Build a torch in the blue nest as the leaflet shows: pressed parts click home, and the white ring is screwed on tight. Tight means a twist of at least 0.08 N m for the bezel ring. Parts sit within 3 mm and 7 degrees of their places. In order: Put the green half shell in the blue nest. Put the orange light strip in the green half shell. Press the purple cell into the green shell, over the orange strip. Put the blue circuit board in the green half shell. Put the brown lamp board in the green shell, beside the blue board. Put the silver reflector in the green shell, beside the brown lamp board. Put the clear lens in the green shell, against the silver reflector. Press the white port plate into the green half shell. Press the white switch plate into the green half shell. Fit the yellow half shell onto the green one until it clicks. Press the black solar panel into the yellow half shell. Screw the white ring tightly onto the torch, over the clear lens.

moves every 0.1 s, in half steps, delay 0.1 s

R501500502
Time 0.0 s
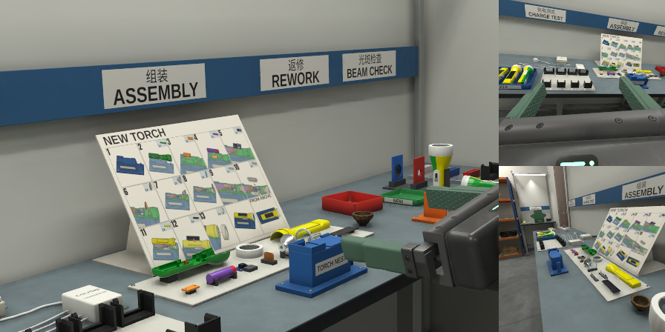C509 R530543421438507578576478562110e587453393

B503502496
B509506487
B518512474
R497500507 B528517461
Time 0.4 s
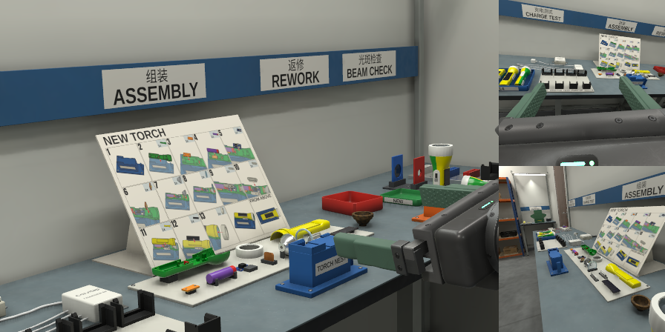C509 R528543424440507580577478560110e585453394

B537522450
B544526441
B549528433
B552530428
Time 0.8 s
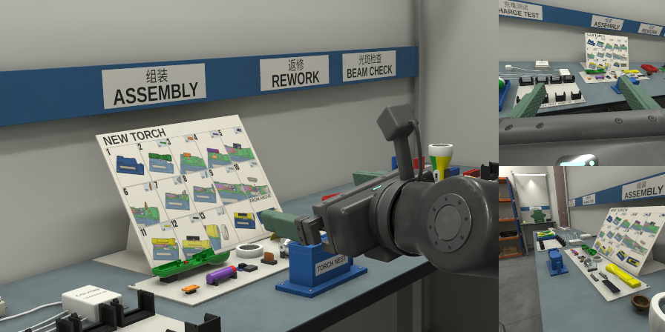C509 R513543451454507588586478546110e567453411

B554531425
B555531425
B554530427
B550529431
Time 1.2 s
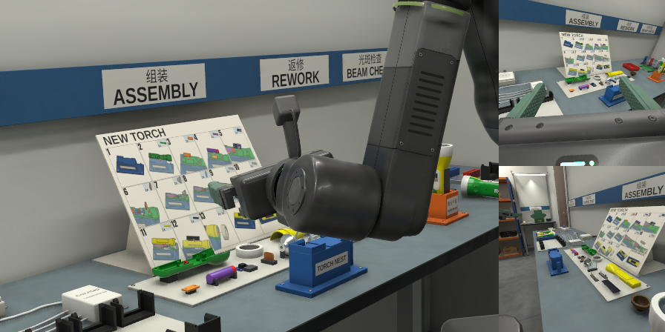C509 R500543492475507597594478526110e543453440

B545526437
B539523446
B531519457
B522514469
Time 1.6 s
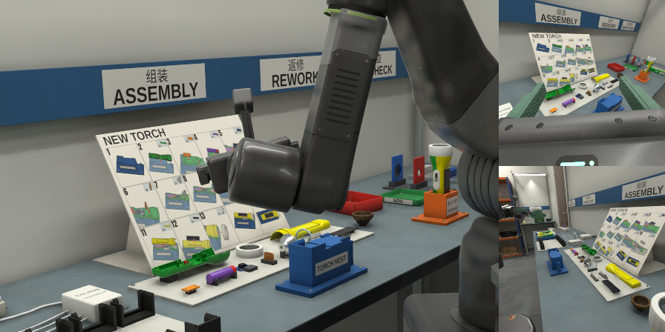C509 R497543527493507599597478509110e529453469

B513508481
hold
hold
hold
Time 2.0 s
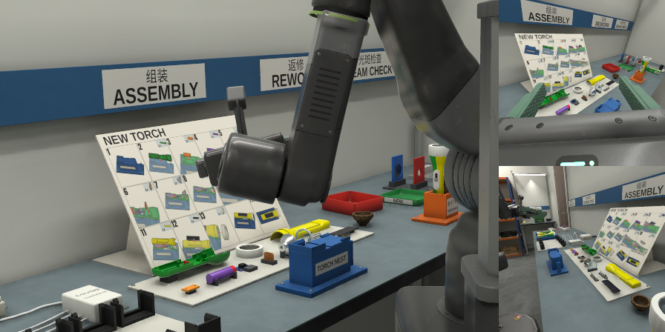C509 R497543535498507600598478504110e526453479

hold
hold
hold
hold
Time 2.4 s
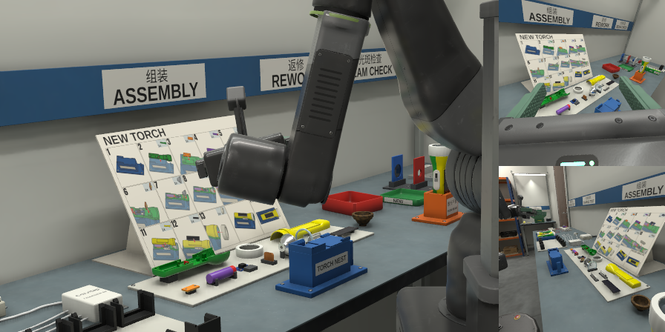C509 R497543535497507600598478504110e526453478

R499510513497508499460
R494520528494514502460
R487530539492520503460
R487538546489526502460
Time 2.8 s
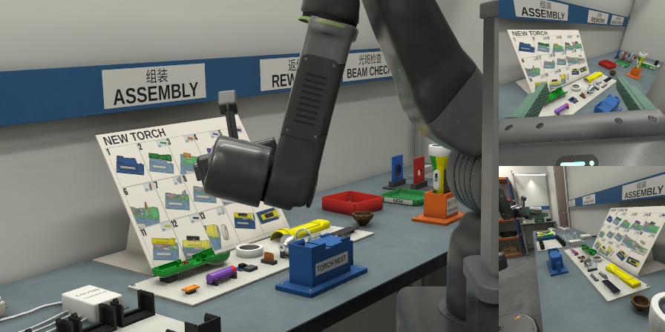C509 R495546539505510599598479498091e523454480

R484546553486530504467
R480548558484530508500
R477552562485530510500
R477554562483530511500
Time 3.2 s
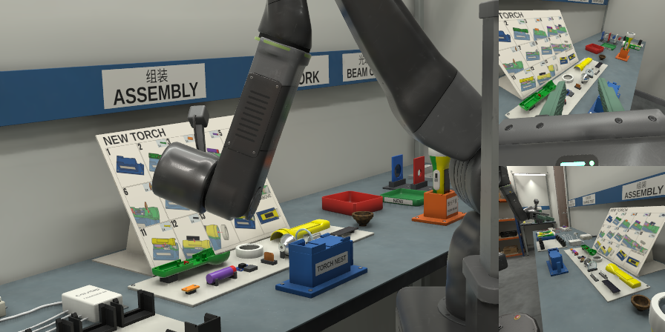C509 R491556550526520594596481478047e514460488

R476556563484530512500
R474556564482528513500
R472558565482526516500
R471558566483526518500
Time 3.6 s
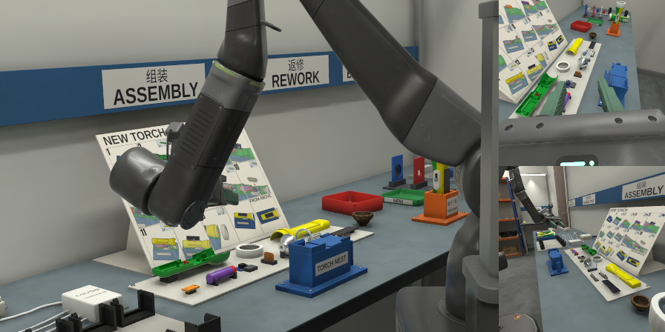C509 R485568564544535583590486459047e505469499

R467560568484524520500
R466562569482524521500
R464564570483522522500
R464564570484520524500
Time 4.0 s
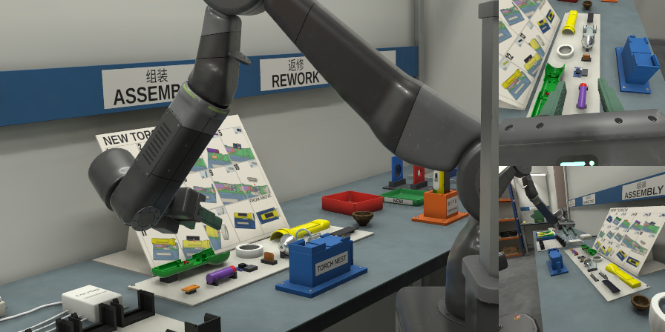C509 R477582579552552568582492443047e498479512

R466558566486516523500
R469550560487514520500
R475540547492510517500
R483530532494506513500
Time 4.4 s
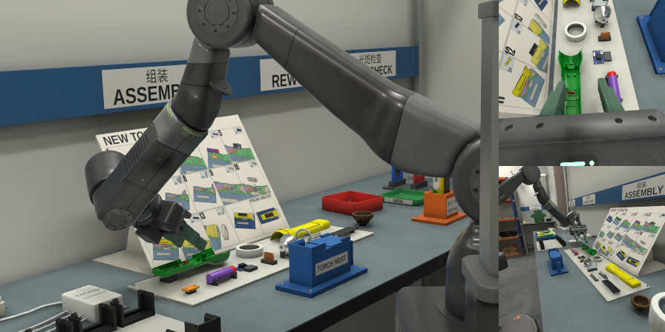C509 R470594593551566555575498434047e495490524

R492514517
R499502503499502503500
hold
hold
